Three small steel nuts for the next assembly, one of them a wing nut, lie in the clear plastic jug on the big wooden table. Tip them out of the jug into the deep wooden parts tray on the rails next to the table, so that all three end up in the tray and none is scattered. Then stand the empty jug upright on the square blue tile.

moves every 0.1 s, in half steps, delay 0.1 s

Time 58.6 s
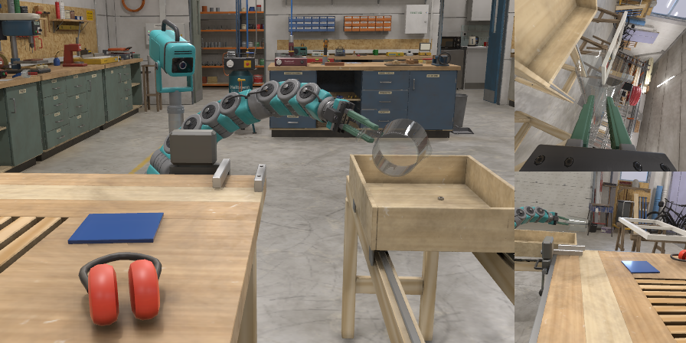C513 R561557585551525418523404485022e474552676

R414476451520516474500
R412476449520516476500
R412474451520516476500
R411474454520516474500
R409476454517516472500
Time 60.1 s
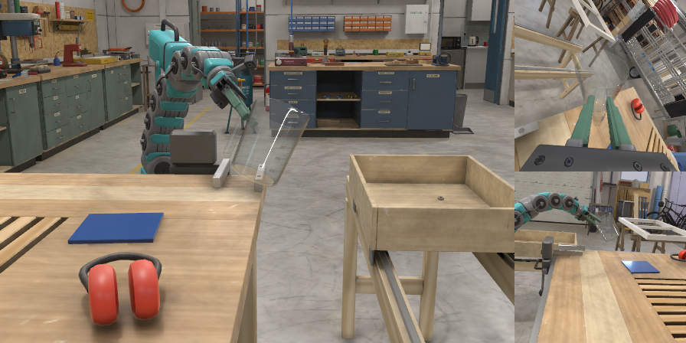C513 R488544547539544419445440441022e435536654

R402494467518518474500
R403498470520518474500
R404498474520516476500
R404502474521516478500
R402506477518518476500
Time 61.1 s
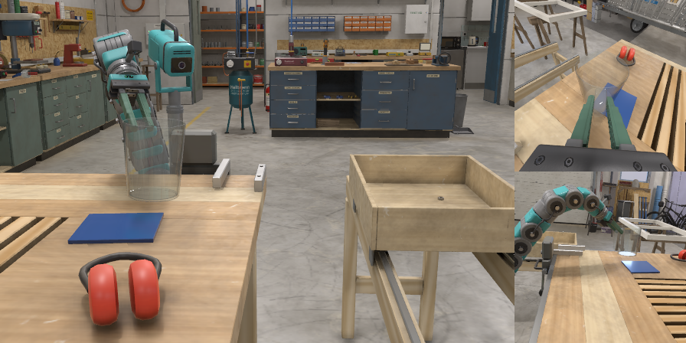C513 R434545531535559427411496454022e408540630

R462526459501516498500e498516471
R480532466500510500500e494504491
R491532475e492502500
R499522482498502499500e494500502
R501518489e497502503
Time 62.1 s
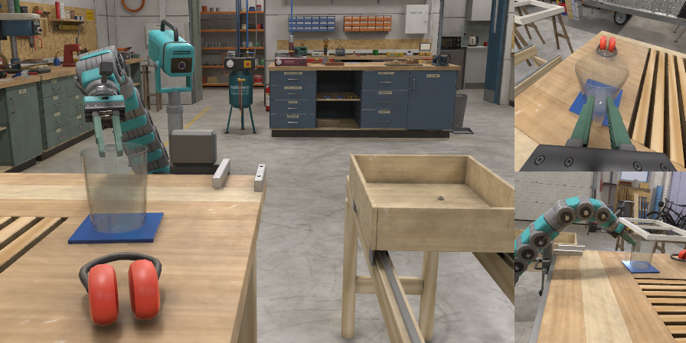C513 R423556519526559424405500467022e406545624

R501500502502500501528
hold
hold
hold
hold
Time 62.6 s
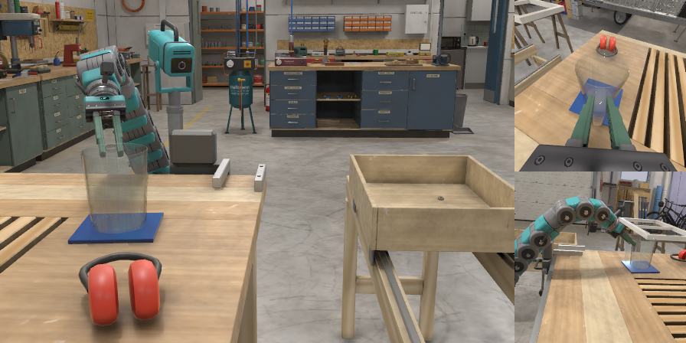C513 R423556519526560424405500467023e407545624

R499498502
hold
hold
R499496504
R497486511
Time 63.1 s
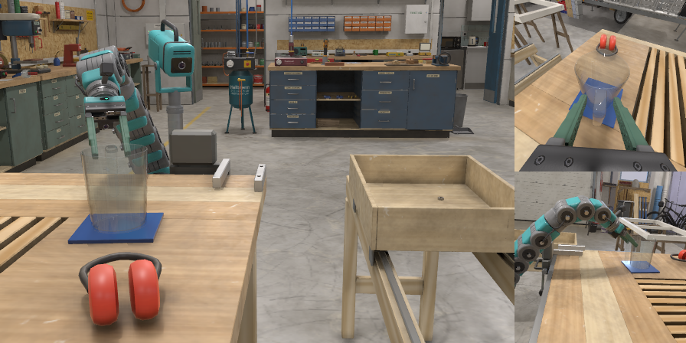C513 R423556519526560425406500467050e407545623

R493474521
R488462532
R485454543
R482452557
R478452564
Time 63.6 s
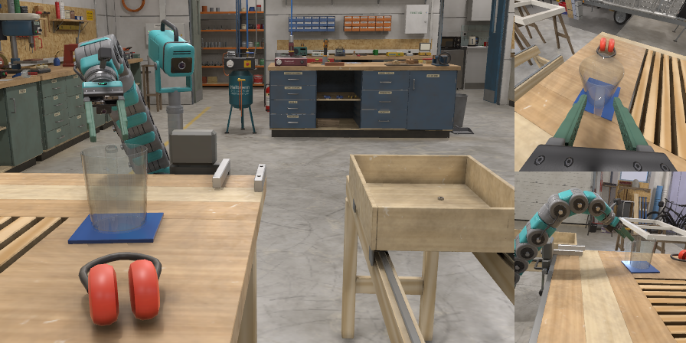C513 R421548527526560425406500467050e406543626

R476456571
R476462571
R478468564
R482476555
R486486541
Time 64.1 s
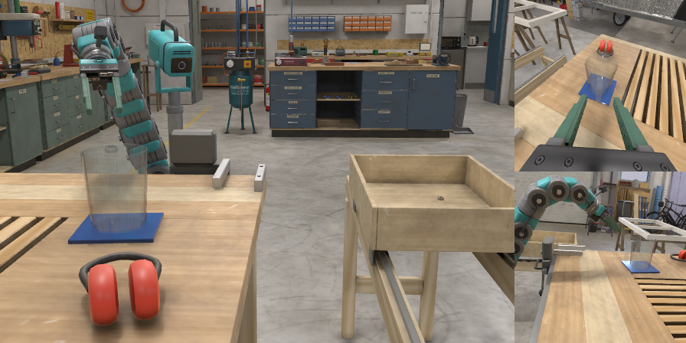C513 R414537545526560424405499467050e402537640

R491494527
R495496514
hold
hold
hold
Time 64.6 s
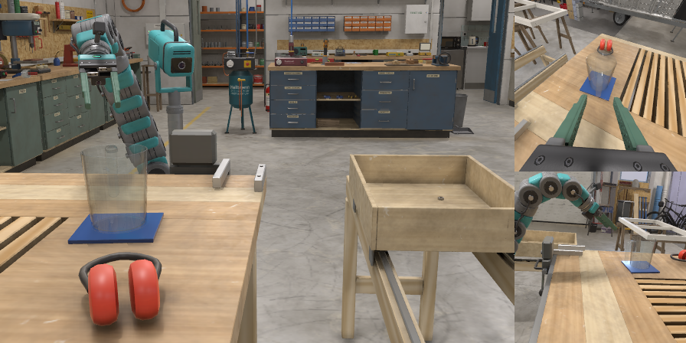C513 R413536549526560424405500467050e400535646

R501500502
hold
R501500502
R503500503
hold
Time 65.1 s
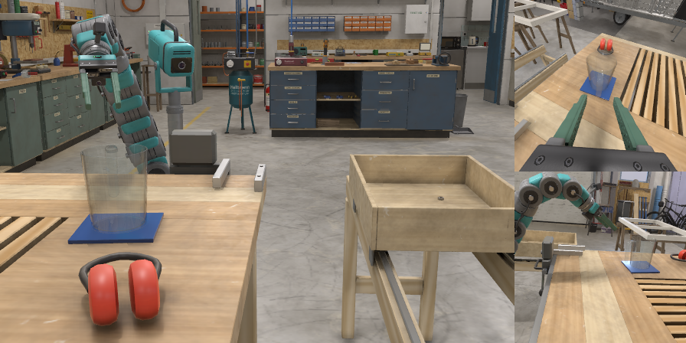C513 R413536550526560425405500467050e400535646

hold
hold
hold
hold
hold
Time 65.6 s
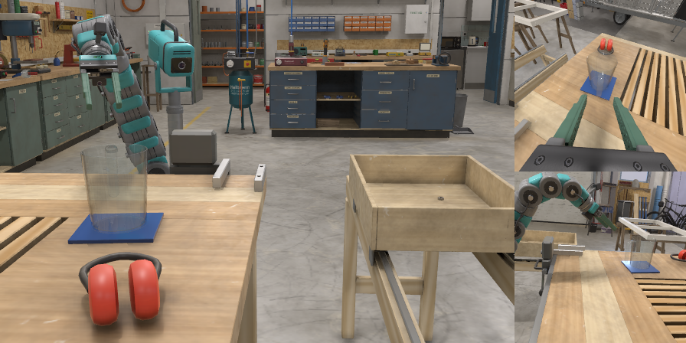C513 R413536550526560425405500467050e400535646

hold
hold
hold
hold
hold
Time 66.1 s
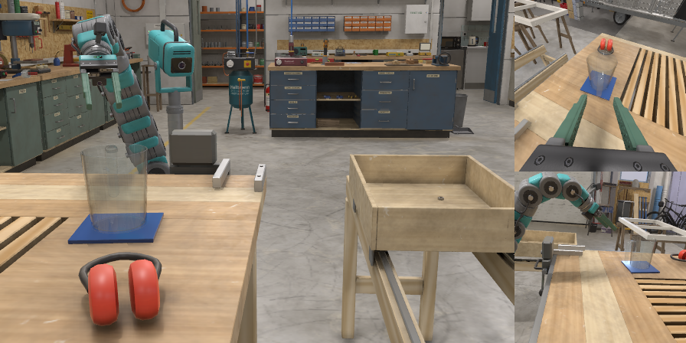C513 R413536550526560425405500467050e400535646

done
